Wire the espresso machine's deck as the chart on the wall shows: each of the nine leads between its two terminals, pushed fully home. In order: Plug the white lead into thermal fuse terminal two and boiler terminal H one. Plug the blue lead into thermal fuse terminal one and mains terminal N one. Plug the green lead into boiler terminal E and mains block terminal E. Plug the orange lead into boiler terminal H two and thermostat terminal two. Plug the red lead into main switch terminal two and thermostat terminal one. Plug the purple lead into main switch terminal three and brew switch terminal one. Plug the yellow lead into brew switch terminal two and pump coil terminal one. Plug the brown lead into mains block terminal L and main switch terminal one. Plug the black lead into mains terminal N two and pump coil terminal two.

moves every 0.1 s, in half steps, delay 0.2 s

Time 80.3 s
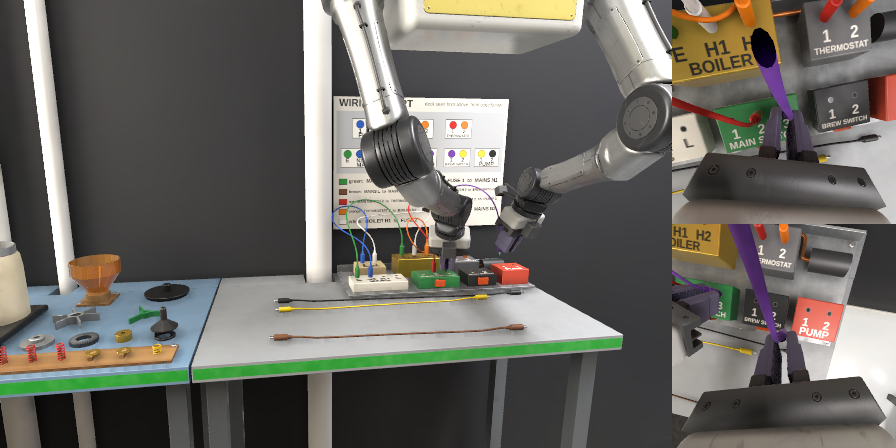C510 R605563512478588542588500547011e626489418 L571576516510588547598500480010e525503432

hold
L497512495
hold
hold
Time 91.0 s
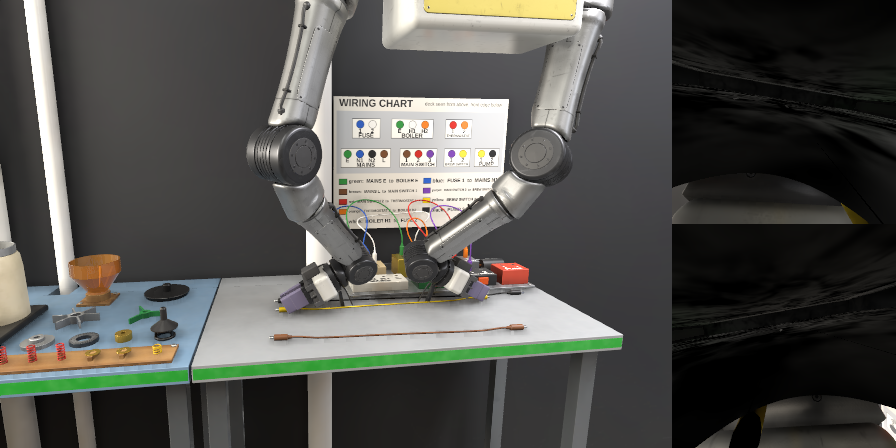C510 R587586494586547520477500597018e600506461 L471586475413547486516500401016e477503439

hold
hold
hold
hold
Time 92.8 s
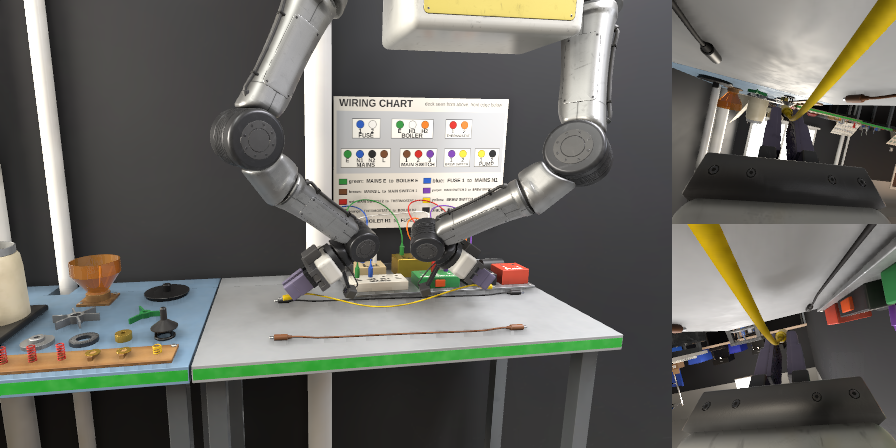C510 R587575483580559516487491599011e609502442 L475574464421559484526509404010e461495433

R525424481514520529500 L547416490525480474500
R529418494514520528500 L554414502525480474500
R530420503514520529500 L561416513524480476500
R534428511514520529500 L575426521524480476500
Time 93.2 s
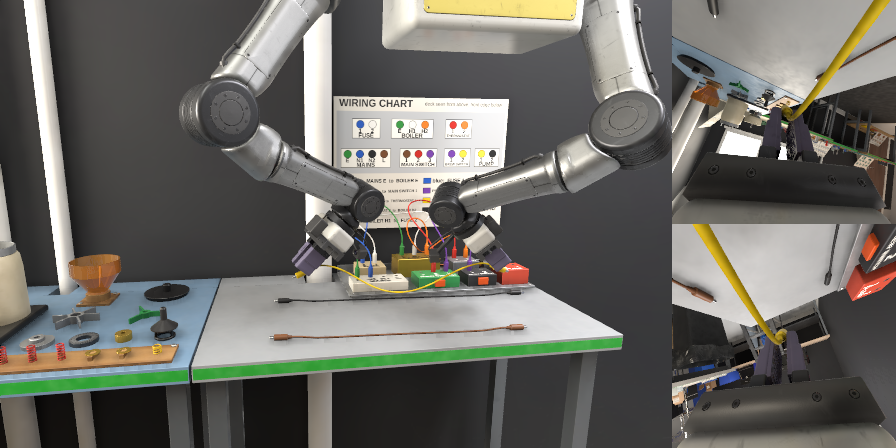C510 R591561474567573511505481598011e618493423 L483558458436575486542519411010e453487422

R540440521514520528500 L590446532524480476500
R543454530514520528500 L600466542521482479500
R545470537514518528500e557488499 L606482550519484481500
R548486542513518527500e560496510 L607496552518486483500
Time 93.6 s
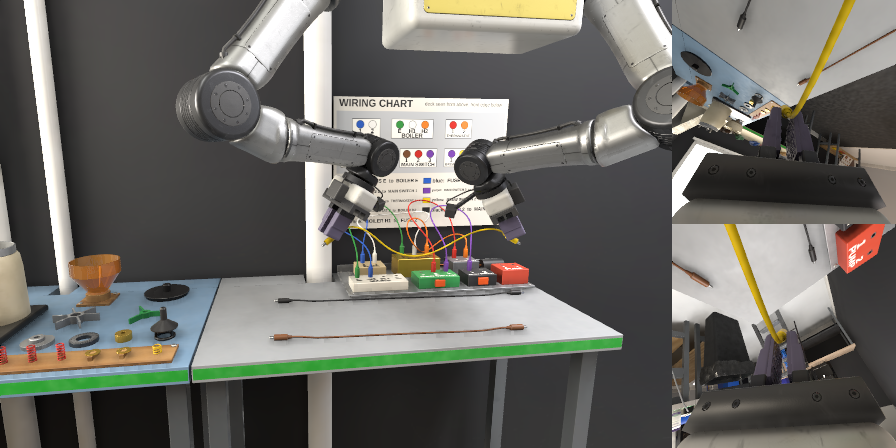C510 R597545476552585510524474594011e628485414 L498543462452587492558524422010e457486417

R547496544511516524500e551498512 L607502554518486483500
R543500543510514522500e541498511 L607504554516488482500
R541502544511514520500 L607502554516488484500
R540502546509514519500 L607502554516488484500
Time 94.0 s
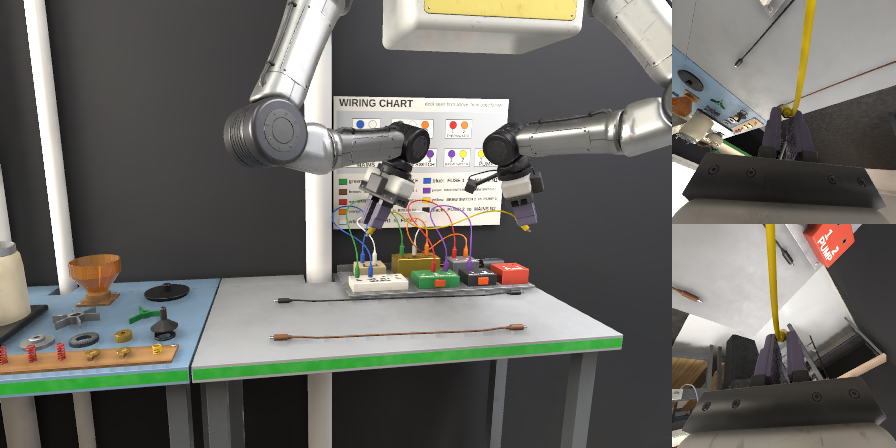C510 R608541485534593513542472586011e641483415 L523541474466594500570526434010e479499421

R540500546508512521500 L605500554516488482500
R541498544510512522500 L604498556516488482500e581518536
R541498544511514520500 L606496556516488484500e580514540
R540498546509514519500 L605494558516486484500e582510540
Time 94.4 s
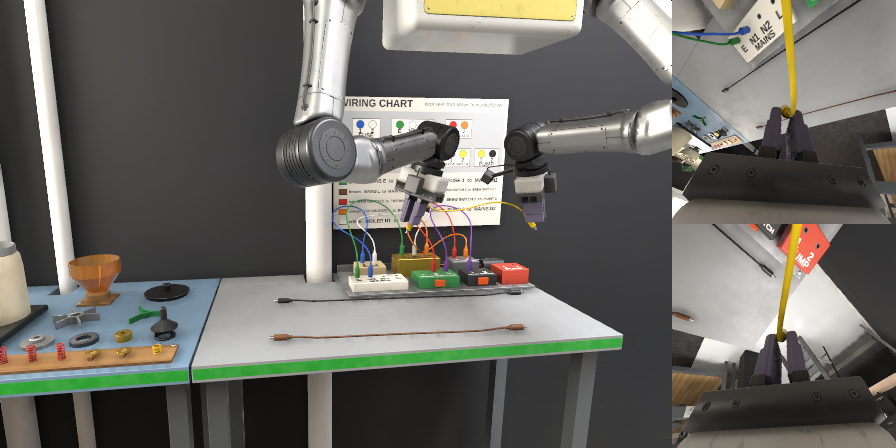C510 R617542495521596516555474580011e649483418 L545542485477597508579524443010e498504428

R540496548509512519500 L604494557516486482500
R540494546509512519500 L604494557516488482500
R540496546509514519500 L604498557516488482500
R540500548510516522500 L602508557519486481500e565498541
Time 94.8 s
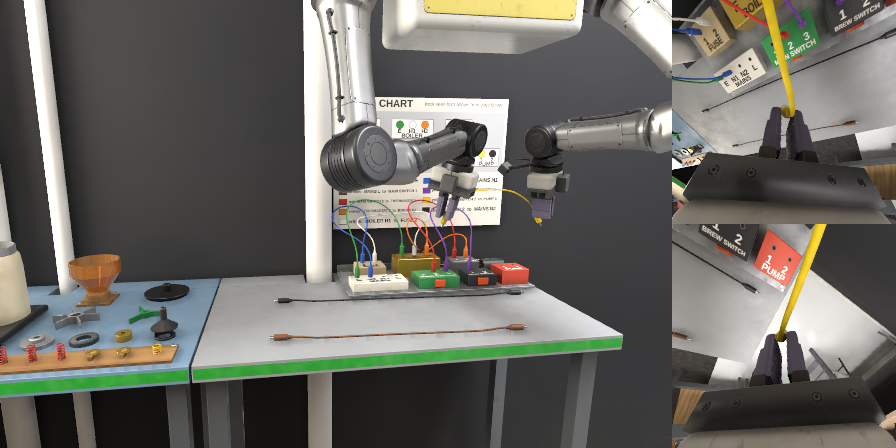C510 R624541503510597521564478573011e654483421 L565541496486598516586520453010e511506434

R534514546513518525500 L591532549521484479500e542500540
R522534536514518528500 L576562538522482476500e523500528
R504558520514518529500 L554588523522482476500e509498511
R488580505513520531500 L536604511522482476500e501500504
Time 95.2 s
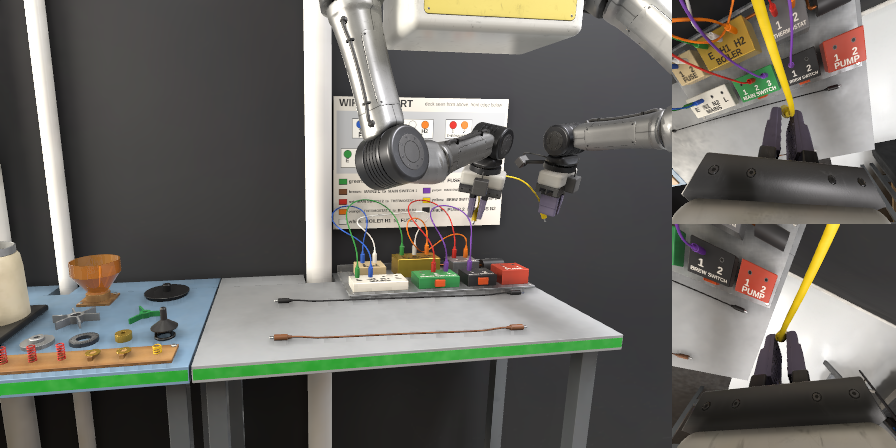C510 R633543514495596529577485562011e660483425 L589545509498595530593513466010e526505444

R480586496513518527500 L522606509519486479500e489506522
R480576492510514522500 L510602514513490485500e483508547
R485552493506510514500 L499578529507494492500e482508564
L493542544e487504561
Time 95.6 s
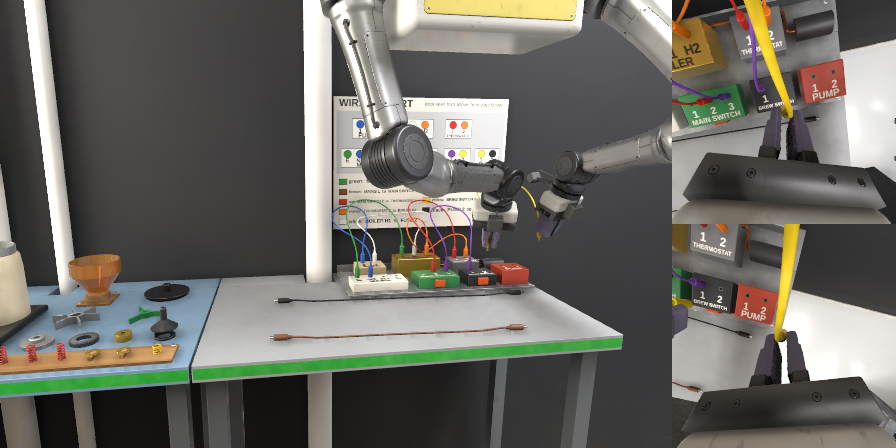C510 R631556516482591538586495552011e656484424 L596563512507590543597503477010e526505447

L490514539501500498500e491502541
R500500500500500500500 L493502521
hold
hold
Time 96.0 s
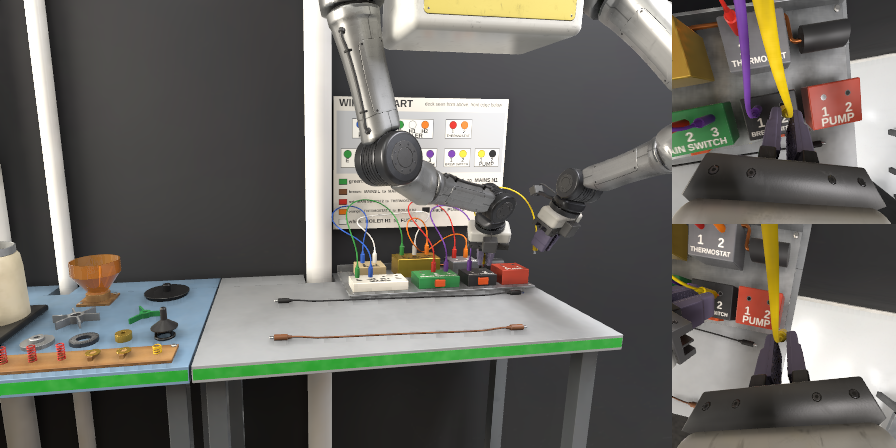C510 R630563515478588541588500548011e654485424 L595573519510588546598500480010e524506458

hold
hold
hold
hold
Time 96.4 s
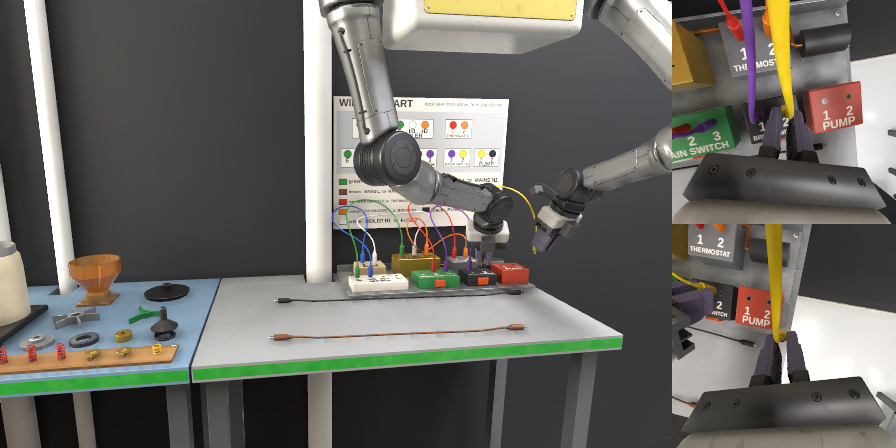C510 R630563515478588541588500547011e654485424 L595573520510588546598500480010e524506459

hold
hold
hold
hold
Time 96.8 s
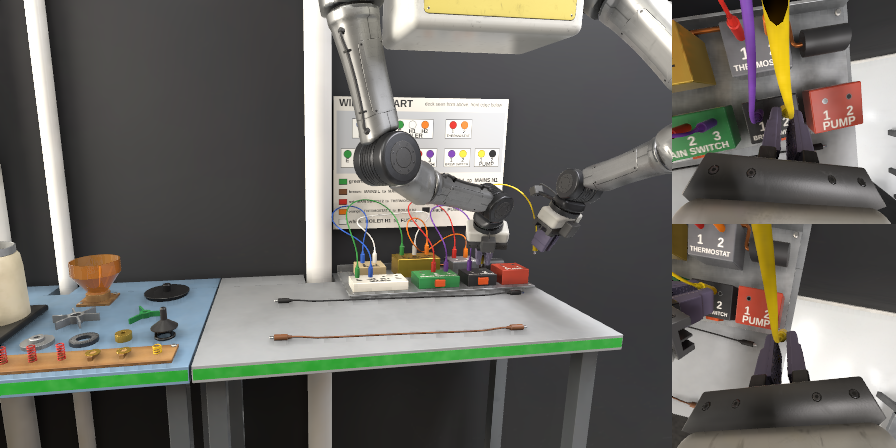C510 R630563515478588541588500547011e654485424 L595573520510588546598500480010e524506459

hold
L500508500
L501514498
L501514498
L501512498e497500516
L499516497e493502521
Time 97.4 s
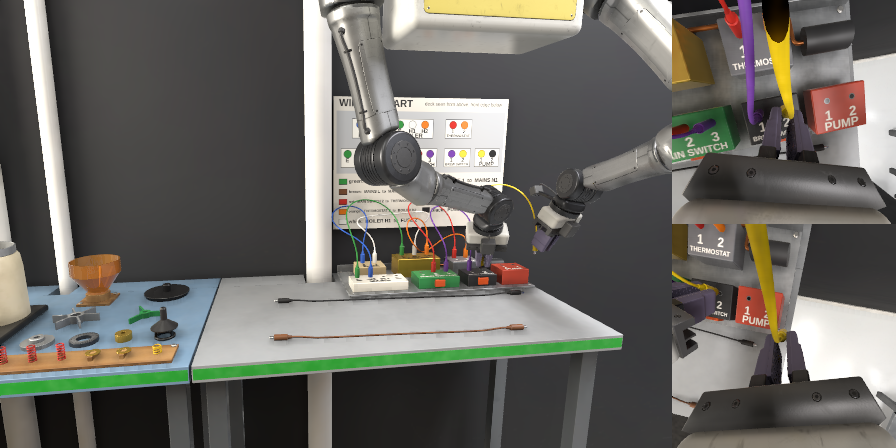C510 R630563515478588541588500547011e654485424 L595575519510588546598500480010e524506459

L497520497e494502519
L497522495
L495524494
hold
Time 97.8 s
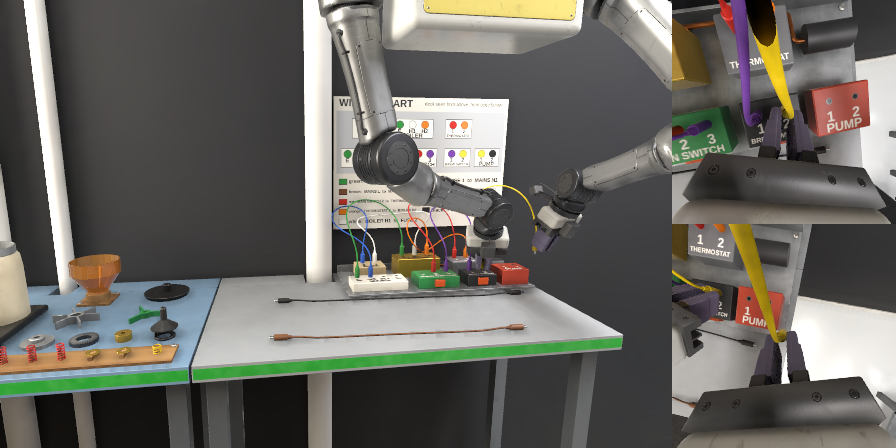C510 R629563515478588541588500547011e654485424 L595577519510588547598500480010e523506462

hold
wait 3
L499510497
L501504498495500503510
hold
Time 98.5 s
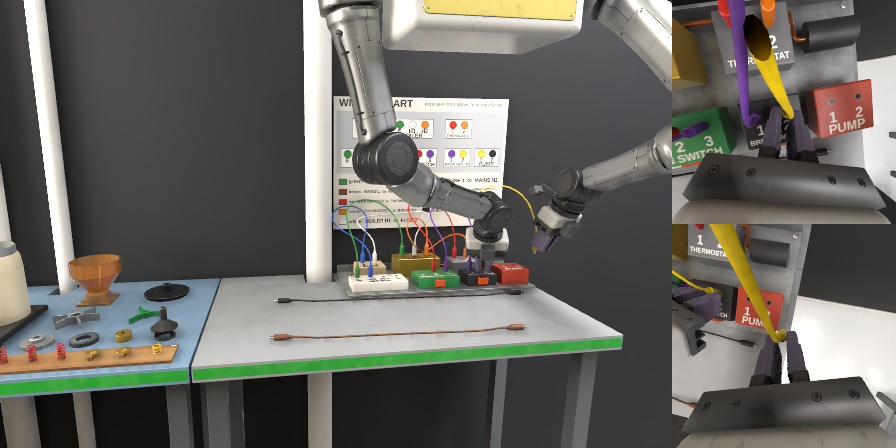C510 R630563515478588541588500547011e654485424 L595578519510587548598500480010e524506462

hold
L500502500
L499498497
L495488477
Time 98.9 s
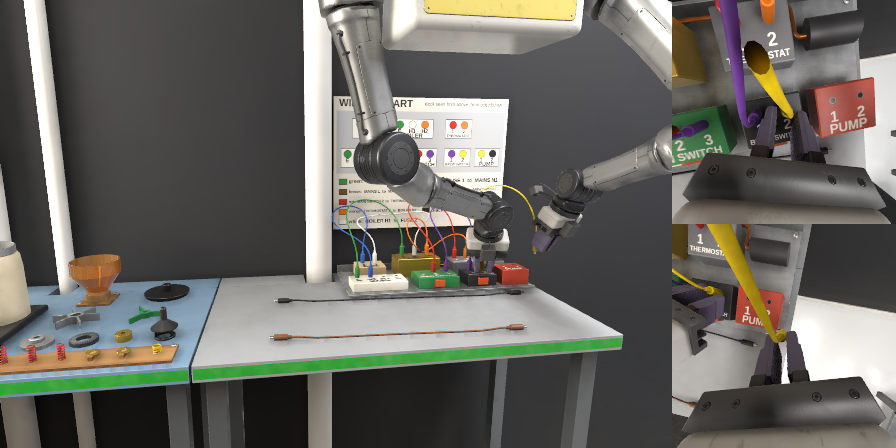C510 R630563515478588541588500547011e654485424 L595578519509588546598500480020e524506462

R496500499 L488474452
R476502497 L474456435
R453504498 L457440436
R428508496 L438430458e421506450
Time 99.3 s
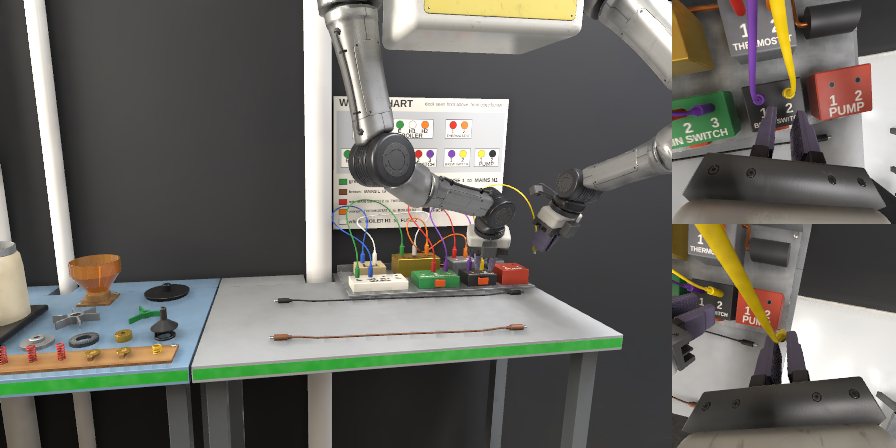C510 R628563515478588541588500548011e653486424 L593573511509588546598500480020e518507455

R417514497 L429426480e418504468
R436530511 L435434494
R465542525 L449448497
R489532536 L473470498
